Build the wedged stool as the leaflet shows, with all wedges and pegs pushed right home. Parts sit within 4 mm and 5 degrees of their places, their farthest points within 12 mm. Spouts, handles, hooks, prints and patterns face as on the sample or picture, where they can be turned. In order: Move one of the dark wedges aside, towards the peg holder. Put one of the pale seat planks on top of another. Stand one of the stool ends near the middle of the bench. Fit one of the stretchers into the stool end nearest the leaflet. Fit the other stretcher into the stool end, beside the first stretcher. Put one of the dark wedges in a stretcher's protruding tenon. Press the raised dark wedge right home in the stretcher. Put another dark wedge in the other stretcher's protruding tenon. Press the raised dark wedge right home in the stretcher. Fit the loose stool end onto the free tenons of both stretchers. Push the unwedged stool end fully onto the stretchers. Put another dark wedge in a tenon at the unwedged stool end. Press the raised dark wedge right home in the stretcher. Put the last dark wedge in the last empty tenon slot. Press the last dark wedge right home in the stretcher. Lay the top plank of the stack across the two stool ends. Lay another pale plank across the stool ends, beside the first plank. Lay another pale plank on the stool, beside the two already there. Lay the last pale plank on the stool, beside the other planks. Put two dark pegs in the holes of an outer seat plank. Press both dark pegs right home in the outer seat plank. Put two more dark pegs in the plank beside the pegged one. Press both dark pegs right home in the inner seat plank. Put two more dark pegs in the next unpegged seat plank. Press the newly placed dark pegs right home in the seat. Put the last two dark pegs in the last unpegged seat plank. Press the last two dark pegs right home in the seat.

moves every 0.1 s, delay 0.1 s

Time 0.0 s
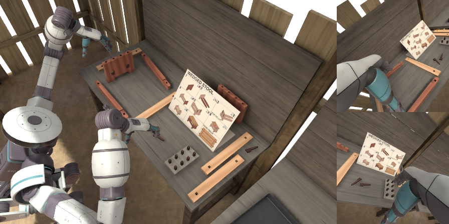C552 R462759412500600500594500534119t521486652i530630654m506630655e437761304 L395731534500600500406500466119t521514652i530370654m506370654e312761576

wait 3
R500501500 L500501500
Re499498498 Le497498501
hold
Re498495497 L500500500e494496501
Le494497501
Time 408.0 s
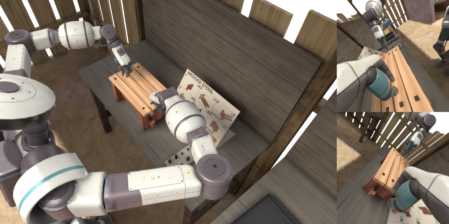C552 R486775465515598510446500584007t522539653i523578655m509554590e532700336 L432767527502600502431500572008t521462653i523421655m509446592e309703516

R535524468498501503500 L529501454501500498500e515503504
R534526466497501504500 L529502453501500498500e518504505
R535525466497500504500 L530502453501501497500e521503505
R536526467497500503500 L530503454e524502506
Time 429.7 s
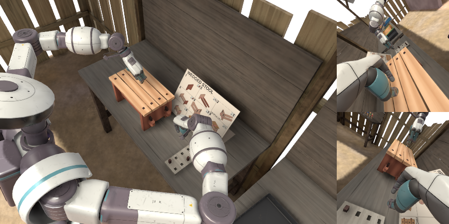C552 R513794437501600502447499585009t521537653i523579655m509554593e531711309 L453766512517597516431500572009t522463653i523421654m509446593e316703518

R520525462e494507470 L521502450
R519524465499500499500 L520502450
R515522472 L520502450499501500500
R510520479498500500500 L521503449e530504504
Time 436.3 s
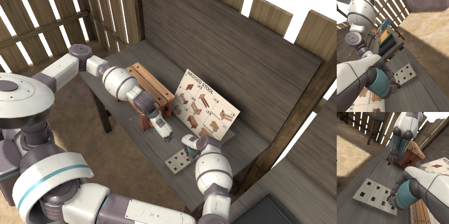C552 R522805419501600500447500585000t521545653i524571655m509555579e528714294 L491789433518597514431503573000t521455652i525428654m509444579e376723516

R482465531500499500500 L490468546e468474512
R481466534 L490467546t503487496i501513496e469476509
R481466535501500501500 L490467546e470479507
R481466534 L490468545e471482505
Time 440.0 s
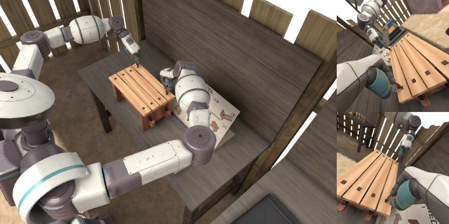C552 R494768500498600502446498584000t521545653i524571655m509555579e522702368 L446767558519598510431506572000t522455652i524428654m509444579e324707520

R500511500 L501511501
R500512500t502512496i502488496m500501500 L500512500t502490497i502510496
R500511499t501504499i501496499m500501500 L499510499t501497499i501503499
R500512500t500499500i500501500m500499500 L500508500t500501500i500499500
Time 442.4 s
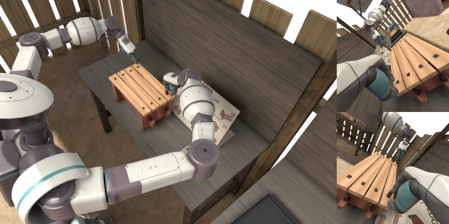C552 R497770495494599512445487583012t521535653i523581655m509554592e526708358 L441771562525597506432513572011t521464653i523420655m509446593e322709519

R500528502493500495500 L504519500505499504500
R498528501492500495500e495494517 L504517500506498505500e503497501
R499524501493500495500e495494515 L501519500505498505500i500499501
R500522502494500496500i500499500 L500522502503499505500i499497502
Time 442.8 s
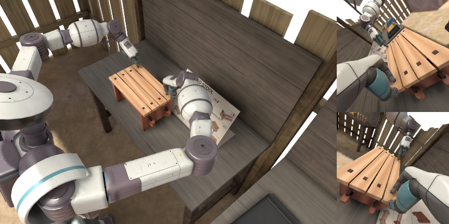C552 R497776495498600505445495583011t521535653i523581655m509554592e524708362 L442775561520597513430505571010t521464653i524422654m509446593e322709519

L500523504
R501523501 Li499495502
Li499493502
Ri500500501 Li499492502
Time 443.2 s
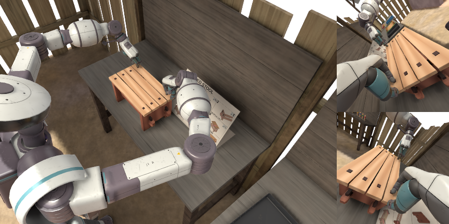C552 R497776495499600505446495584011t521535653i523580654m509554592e523707364 L442775561520597514430504571009t521464653i524424654m509446593e323709519

R501521500t500497500i499504501 L500523505t500501500i499490502
R501517500t500493500i498509501 L500520505t500505500i498486502
R501511500t500490500i498514501 L500515505t500508500i497481502
R501499500495499498500t500489500i497519501 L500506504t500510500i497476502
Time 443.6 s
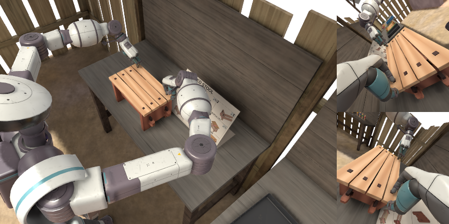C552 R497776495499600504446496584017t521531653i523582654m509554592e523708364 L442775561519597514430504571014t521467653i523421654m509446593e323709519

R502485499t500489500i497523501 L500495504t500511500i497471501
R507470495t500489500i498524500e503475495 L499482506t500511500i497469499
R513458486t500489500i500509500e505471487 L494466509t500511500i500489499
R518459474t500489500i501503500e507477477 L486463511t500511500i501500500
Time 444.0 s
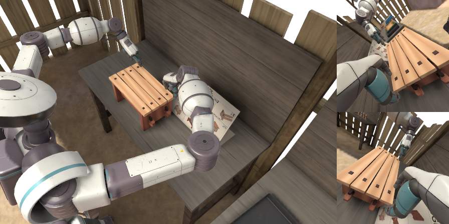C552 R500767494501600501445500584044t521517653i520608654m509554592e525703362 L442770564517597514430502571043t521481654i520389654m509446593e322708520

R522466467t501489500i501503500e509484471 L482468517t500511500i501502501
R523470470t501491500i501504500e508487471 L481472525t500511500i500497501
R522476476e506489475 L480475529t500508500i500496500
R516485483 L481479527
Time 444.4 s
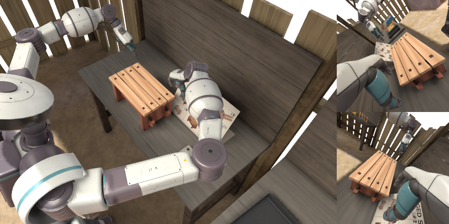C552 R509751481502600501445500584058t522504653i521612655m509554592e529694350 L434755572517597515430501571057t521494654i521388655m509446593e320703519

R510491489 L483483521
R504496494 L488488514
R501500498 L492493509
L497499504
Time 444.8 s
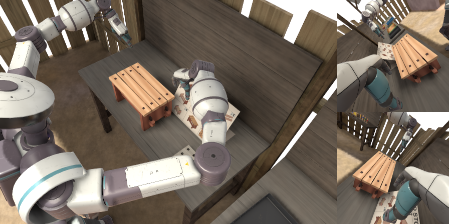C552 R512747476501600501445500584060t522503653i522613655m509554592e530692345 L427747580517597515430502571061t521497654i521387655m509446593e321700520

hold
hold
hold
hold
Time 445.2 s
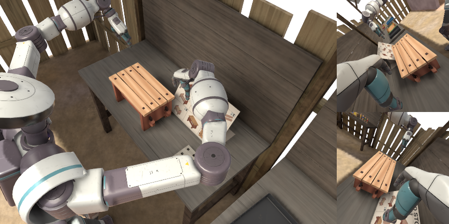C552 R513747477501600501445500584060t522503653i522613655m509554592e530692345 L427747581517597515430501571061t521497654i521387655m509446593e321700520

hold
R500503500 L500503500
R499504500 L500504500
hold
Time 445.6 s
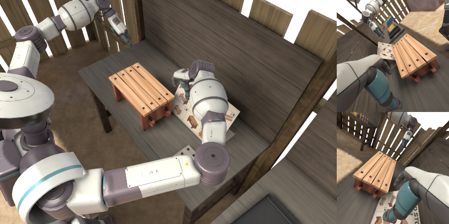C552 R512747476501600501445500584060t522503653i522613655m509554592e530692345 L427747581517597515430501571061t521497654i521387655m509446593e321700520

R500502500
hold
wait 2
L500502500
hold
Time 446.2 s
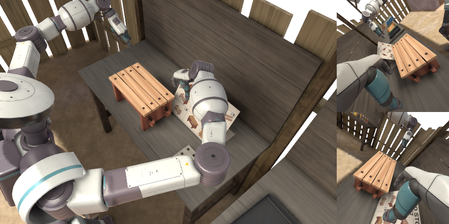C552 R512748476501600501445500584060t522503653i522613655m509554592e530692345 L427748581517597515430501571061t521497654i521387655m509446593e321700520

hold
hold
hold
hold
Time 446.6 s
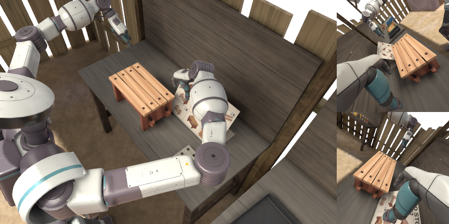C552 R512748476501600500445500584060t522503653i522613655m509554592e530692345 L427748581517597515430501571061t521497654i521387655m509446593e321700520

hold
hold
hold
hold
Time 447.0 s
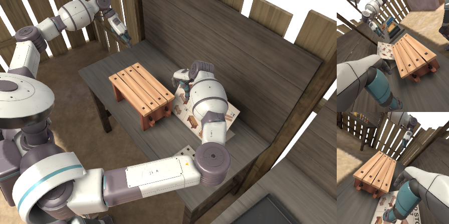C552 R512748476501600500445500584060t522503653i522613655m509554592e530692345 L427748581517597515430501571061t521497654i521387655m509446593e321700520

done
